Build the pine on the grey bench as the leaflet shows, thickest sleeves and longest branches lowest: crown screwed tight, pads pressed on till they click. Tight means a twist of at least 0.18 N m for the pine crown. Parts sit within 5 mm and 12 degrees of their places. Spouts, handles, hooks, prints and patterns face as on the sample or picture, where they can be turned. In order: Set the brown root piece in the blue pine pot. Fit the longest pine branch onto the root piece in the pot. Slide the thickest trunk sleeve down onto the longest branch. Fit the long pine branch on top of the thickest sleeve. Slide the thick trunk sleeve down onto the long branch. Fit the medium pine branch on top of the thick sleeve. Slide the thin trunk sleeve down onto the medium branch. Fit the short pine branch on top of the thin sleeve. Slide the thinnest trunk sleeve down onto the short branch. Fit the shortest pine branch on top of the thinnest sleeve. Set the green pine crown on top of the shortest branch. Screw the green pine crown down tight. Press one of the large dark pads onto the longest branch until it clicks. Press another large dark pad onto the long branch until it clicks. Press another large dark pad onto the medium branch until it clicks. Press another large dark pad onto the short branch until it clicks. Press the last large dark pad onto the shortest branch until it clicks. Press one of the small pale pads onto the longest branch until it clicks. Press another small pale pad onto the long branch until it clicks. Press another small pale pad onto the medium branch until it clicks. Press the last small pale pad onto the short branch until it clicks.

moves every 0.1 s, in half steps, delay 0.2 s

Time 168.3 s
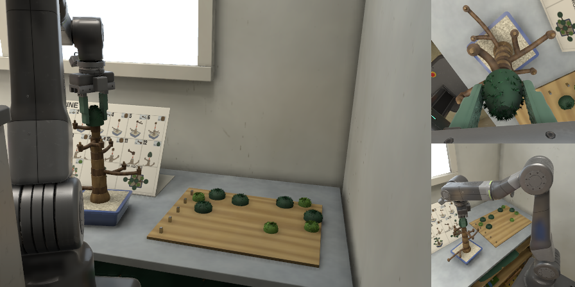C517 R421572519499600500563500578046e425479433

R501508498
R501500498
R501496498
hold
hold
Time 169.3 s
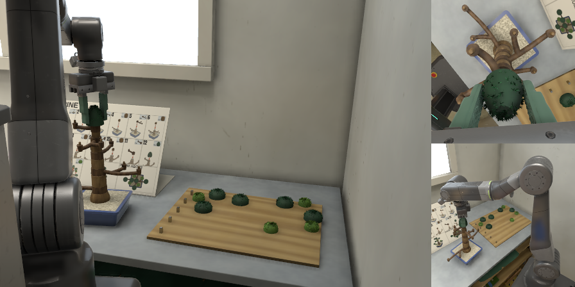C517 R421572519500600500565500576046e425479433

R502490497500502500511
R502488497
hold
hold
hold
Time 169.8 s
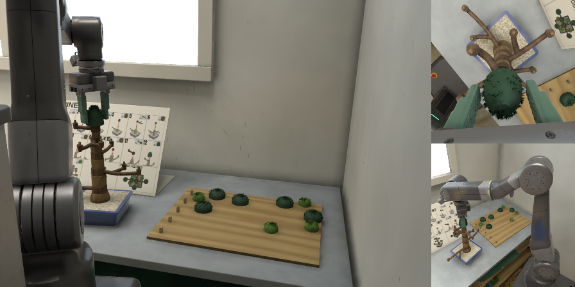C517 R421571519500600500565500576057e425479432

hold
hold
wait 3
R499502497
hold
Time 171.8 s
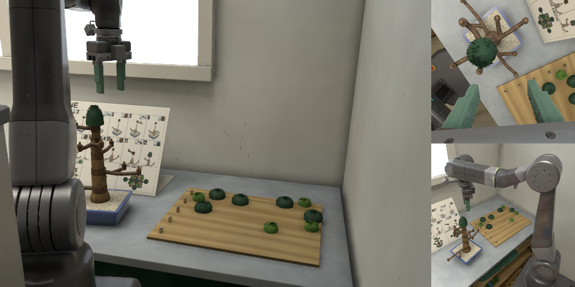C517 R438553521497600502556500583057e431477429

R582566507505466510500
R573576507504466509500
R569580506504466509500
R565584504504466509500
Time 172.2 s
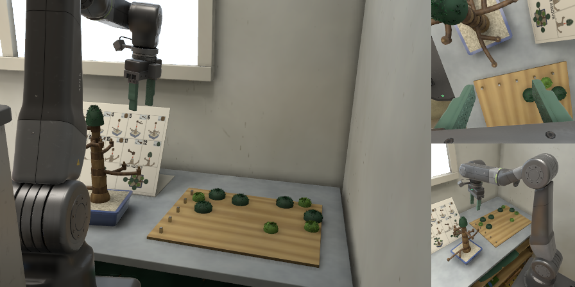C517 R456567523488599504534501594068e438480437

R563586503504466509500
R562586502503468511500
R561586504503468511500
R559586503501466510500
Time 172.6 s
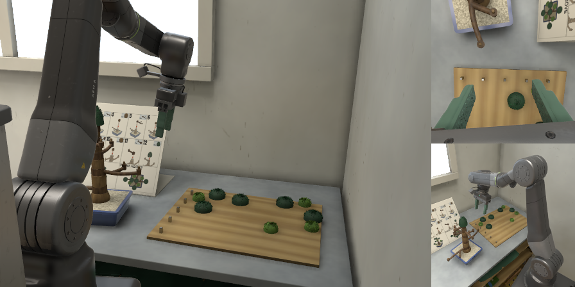C517 R470586525479598502509500600068e446486449

R559588503498466511500
R559588503498466511500
R557588502498468511500
R553584501499472509500
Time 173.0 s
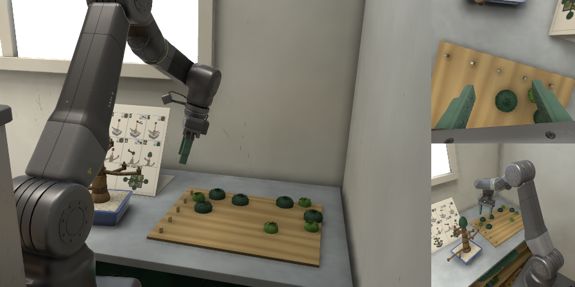C517 R483605526471596495484501599068e458497463

R550578502499478506500
R538558499501486503500
R523536500
R510514499
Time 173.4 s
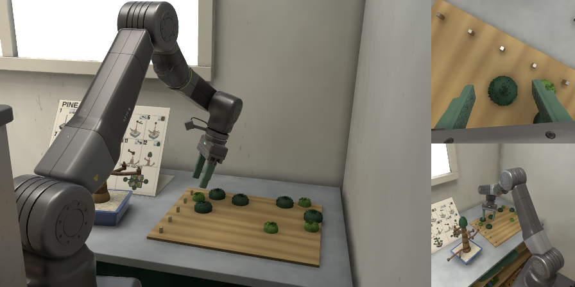C517 R493622526467594489468500595068e468510473

hold
hold
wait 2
R496498500
hold
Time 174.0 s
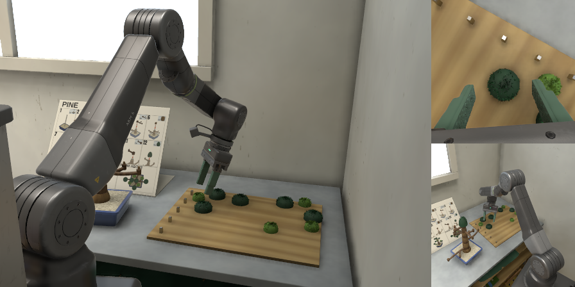C517 R495624526468594489468500595068e469511474

hold
hold
R497510498
R498528496
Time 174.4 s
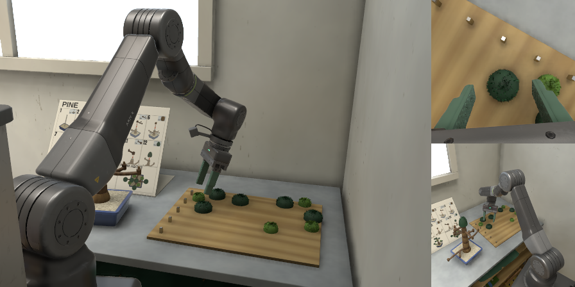C517 R495624527468594489468500595068e469511474

R498550496
R499562497
R498554499
R498536499500500500500
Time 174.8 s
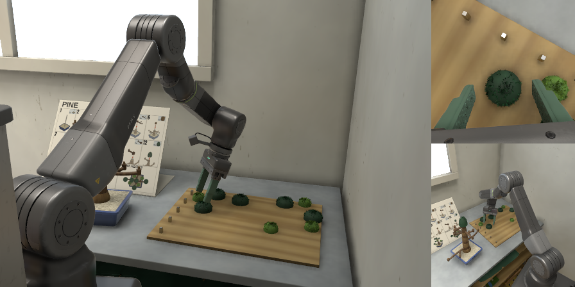C517 R494633526467594489468500595068e470516478

R497516498
R498504499
hold
R498498499500500500477
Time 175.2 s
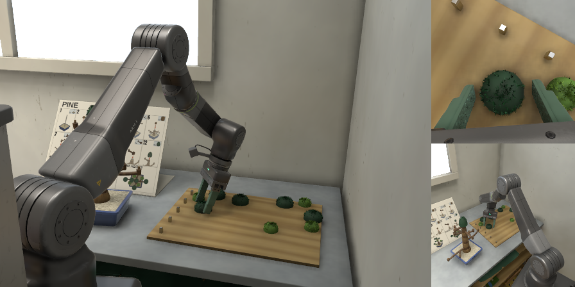C517 R494639526467594489468500595068e471519479

hold
hold
R499498497
hold
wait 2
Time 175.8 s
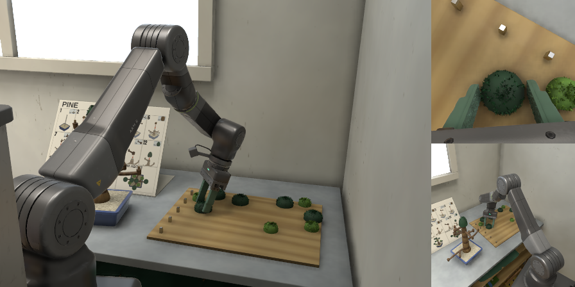C517 R494638526467594489468500595053e471519479

hold
R498484499500500500490
R498468499
R496448500
R492434502
R474422512
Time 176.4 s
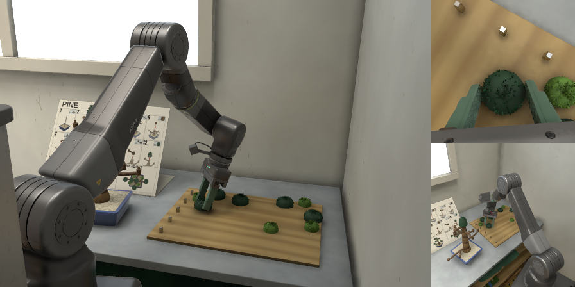C517 R494634526467594489468500595053e470516477

R456416523500498500500
R440420534500490500500
R430430539500480500500
R422440544500472500500
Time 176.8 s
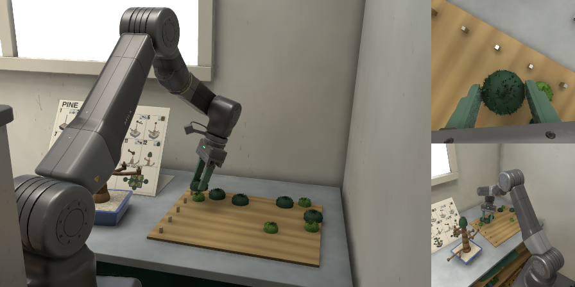C517 R488618530468594489466500594053e463508473

R417446546500466500500
R415454544500464500500
R413460543500464500500
R411464542500464500500
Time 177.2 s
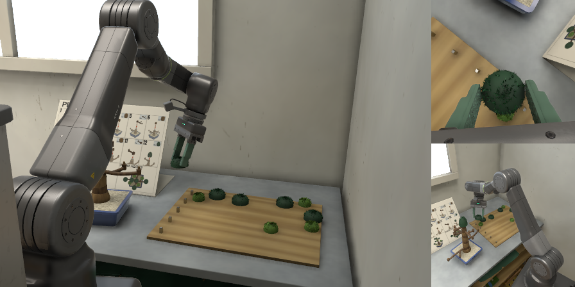C517 R471605540471594482447500584053e451507476

R407470542499464502500
R403480537501464503500
R402488532502464501500
R398498525500464500500
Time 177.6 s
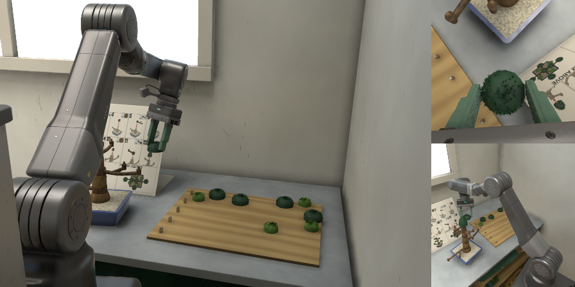C517 R452598550477594474426500567053e440511481

R398508518500464500500
R399520509500464500500
R402526497500466500500
R403530479502466501500
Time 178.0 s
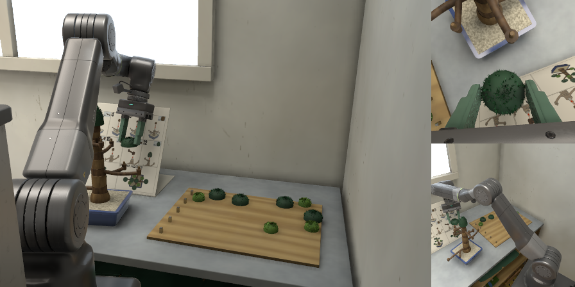C517 R430599555485594469410500544053e427516485

R408530463502464501500
R416526445500464500500
R426524432500466500500
R436520424499470502500
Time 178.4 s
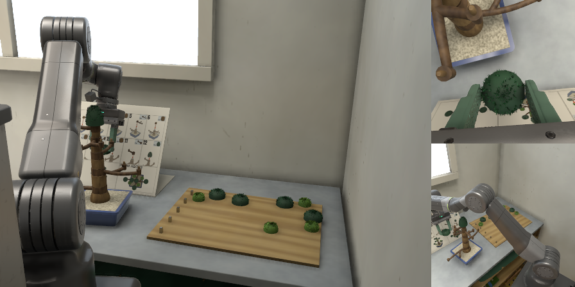C517 R410606550494594466402500519053e414515482

R448518424499478502500
R465512442500488500500
R480506460
R492502479
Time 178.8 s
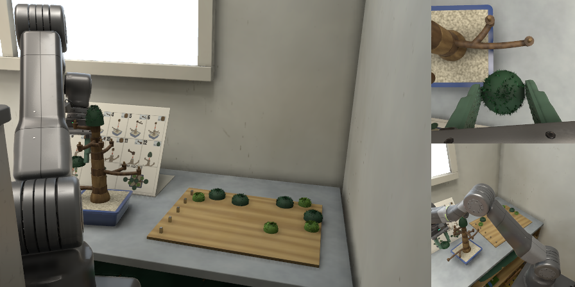C517 R396610535500594465400500500053e407508474

hold
hold
hold
hold
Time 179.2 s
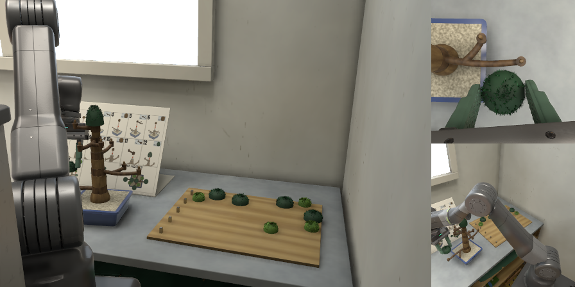C517 R394611531501594465400500499053e406507473

hold
R504498498
R505498499
hold
R502500497500498500500
hold
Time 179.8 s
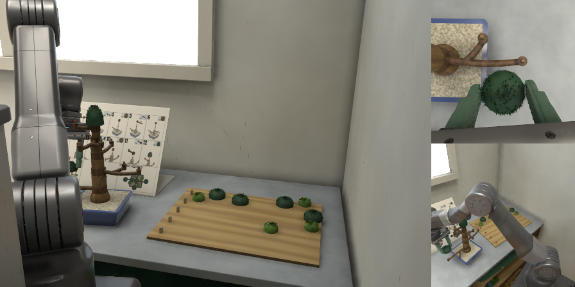C517 R395611531501594465400500499053e406507473

hold
R495498490
R484498476
R473502460
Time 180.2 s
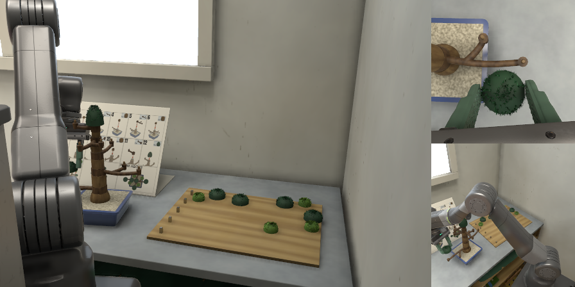C517 R394611531501594465400500498053e406507473

R466508452
R474514461
R486518480
R495518492
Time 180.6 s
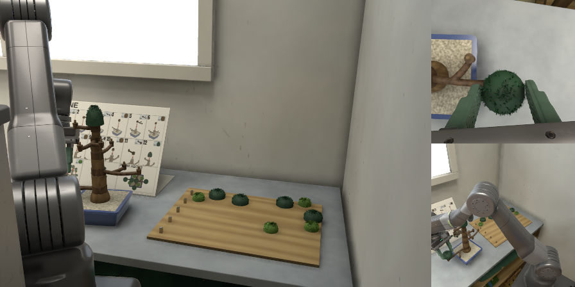C517 R388613522501594466400501498053e403504468

R499516497
R502508497
hold
hold
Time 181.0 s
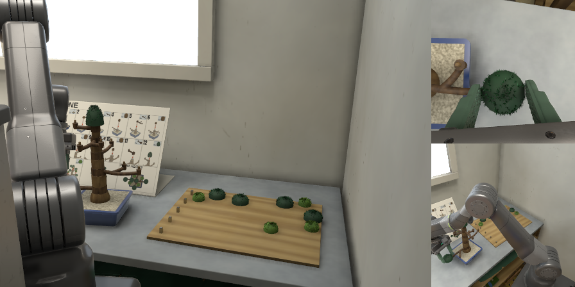C517 R387617522501594465400500498053e402505469

R501508498
R502516497
R504520498
R504524498
hold
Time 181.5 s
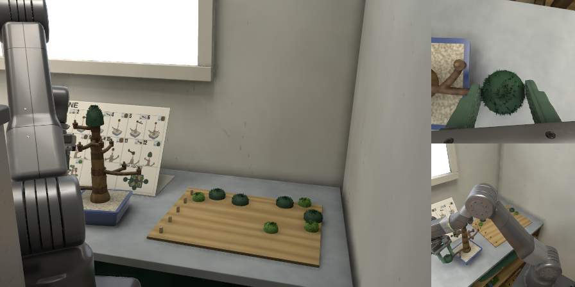C517 R387617522501594465400500498053e402506470

R505522496
R505522496
hold
R505520496
R505506496
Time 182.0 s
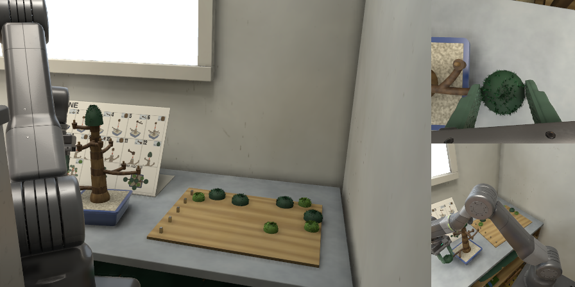C517 R387617522501594465400500498053e402506470

R502494497
R502494497
hold
hold
R502496497501500498511
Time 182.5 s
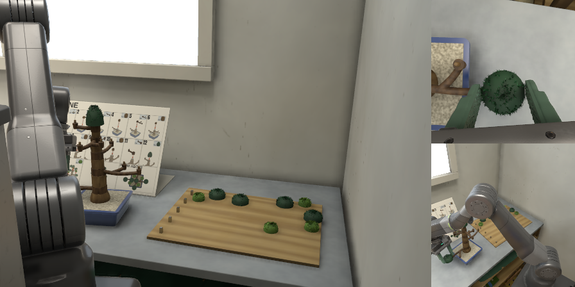C517 R387617522500594465400499498053e402505469

R501498498
hold
hold
hold
hold
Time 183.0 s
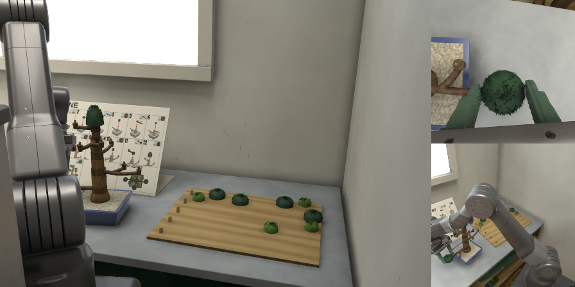C517 R387617522500594466400500498063e402505469

hold
hold
R502484501
R503466507500500500505
R505440515
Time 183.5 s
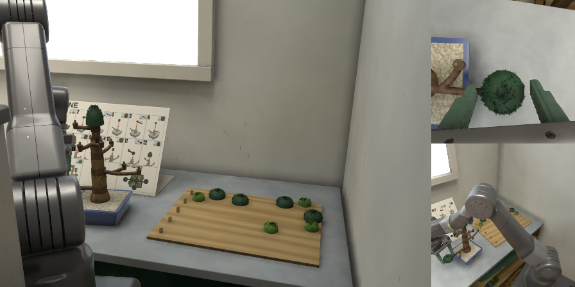C517 R387617522501594466400500498064e402505469

R508418521
R520406526500498500500
R535406528499496502500
R555418529499494502500
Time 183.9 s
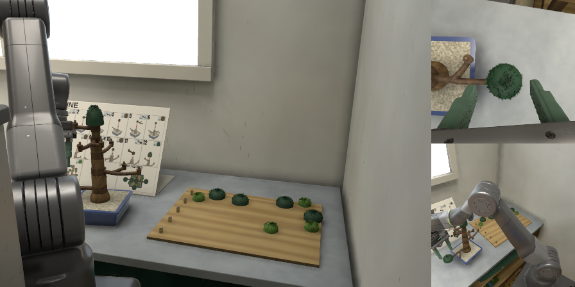C517 R388603526501594466400500498068e405501466

R575432527500492500500
R592454522500492500500
R601474519500492500500
R606490517501492498500
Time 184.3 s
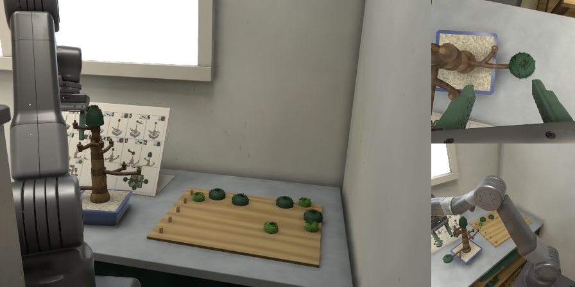C517 R401587532502594466400500493069e413499466

R608502514501492498500
R608512511500492500500
R607520508500492500500
R605526507501492498500
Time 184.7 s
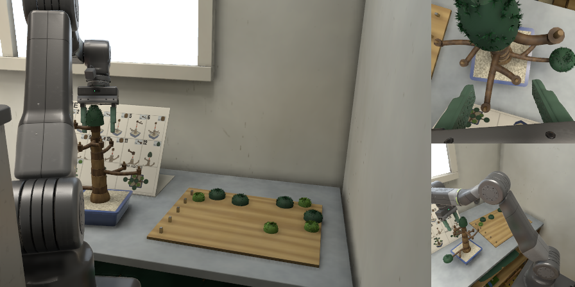C517 R424585536504594466401500487069e422499469

R602532505501492498500
R600538504500492500500
R598544503500492500500
R598544503501492498500
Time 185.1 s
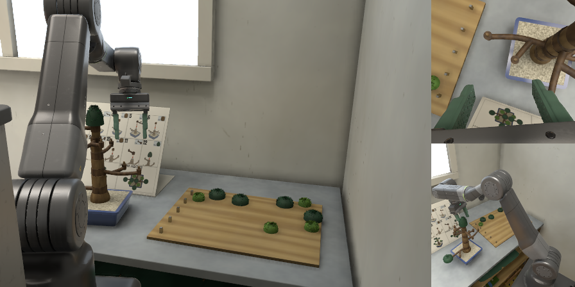C517 R447592537506594466402500481069e432502473

R598542503501492498500
R599542501501490498500
R599542501500490500500
R599540501500492500500
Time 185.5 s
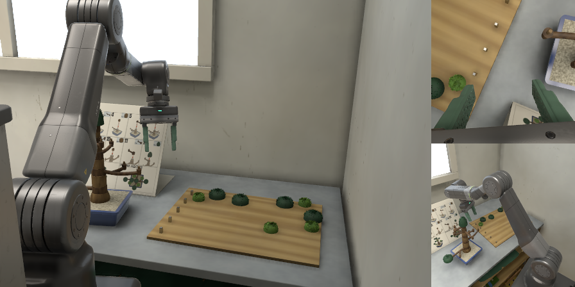C517 R468601538508594467403500476069e441507478

R601538503501492498500
R599538501501492498500
R599538501501492498500
R599538501501492498500
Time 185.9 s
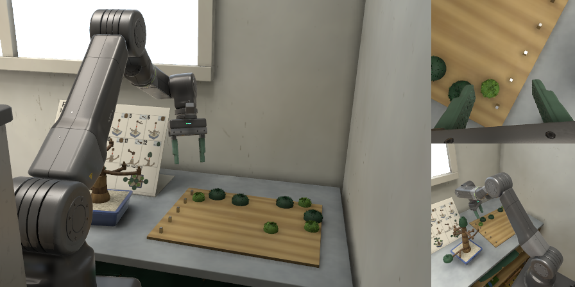C517 R490610539510594467405500469069e453515483

R599538501500494500500
R595534501500494500500
R588532501
R564522501501498498500
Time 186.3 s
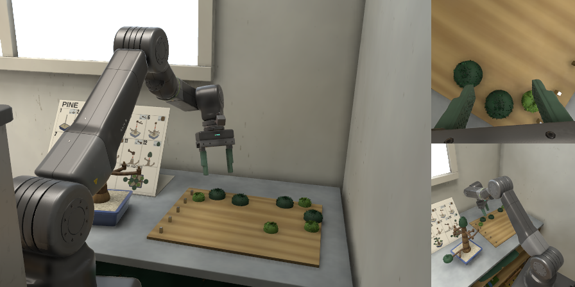C517 R512619540512594467407499464069e465525486

R540514499
R517504499
hold
hold
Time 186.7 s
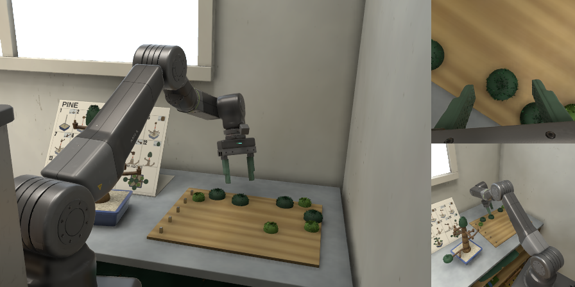C517 R524623540512594468407500463069e470531488

hold
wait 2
R494498499
hold
hold
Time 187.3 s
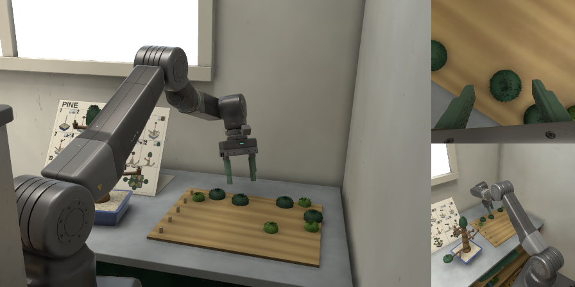C517 R524624540513594468407500463069e470531488

hold
R499512497
R499528497
R498550496
R498560496
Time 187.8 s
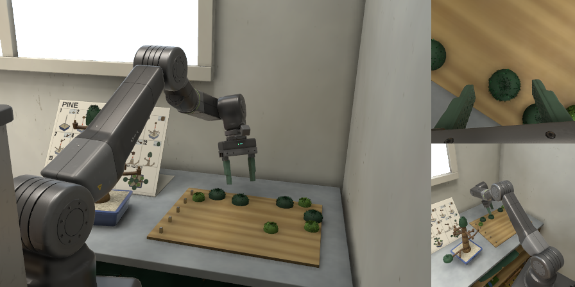C517 R524625540513594468407500463069e470533489

R499554497
R498536499
R498516499
hold
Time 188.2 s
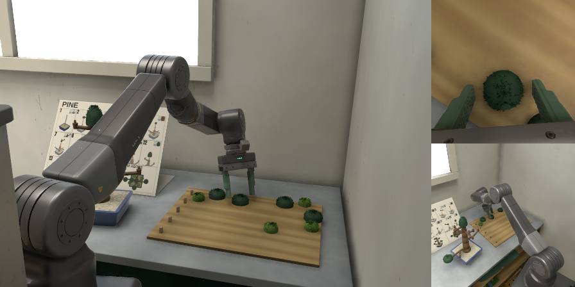C517 R524637540513594468407500463069e472538491

hold
R498496499500500500476
hold
hold
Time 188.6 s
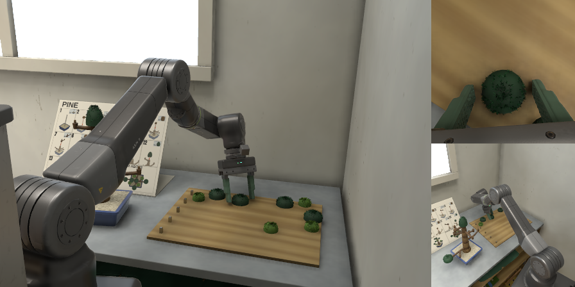C517 R524638540513594468407500463069e472539491

hold
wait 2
R498484499
R497468498
R495446497
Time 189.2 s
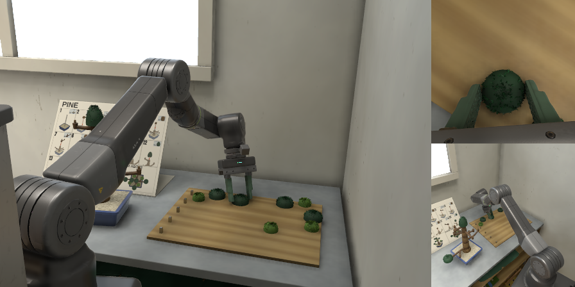C517 R524638540513594468407500463053e471538491

R487432494
R464418490
R439416484
R419424479
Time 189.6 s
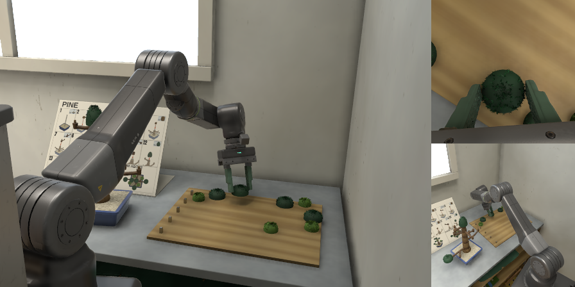C517 R522626539513594468407500463053e468529487

R408436478
R401448475
R396456475
R393462473
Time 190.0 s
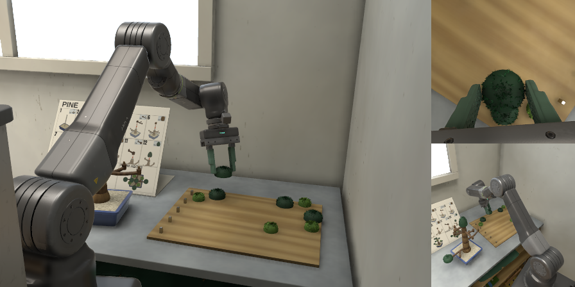C517 R505611535513594468407500463053e457513480

R393466473
R393470473
R393472473
R395472472
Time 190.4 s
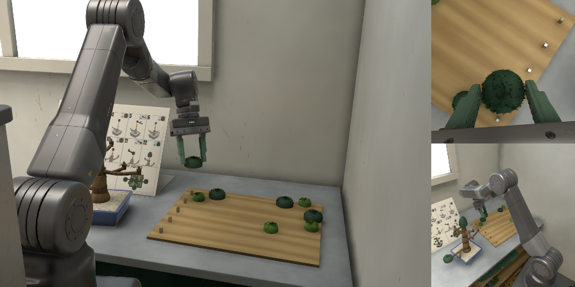C517 R482604530513594468407500463053e444502472

R403474474
R427482482
R453488488
R479494492
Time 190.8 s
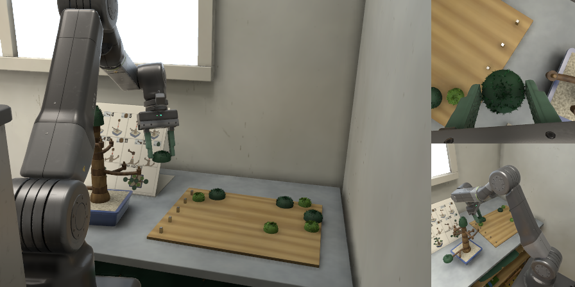C517 R460598525513594468407500463053e434496466

R493498496
hold
hold
hold
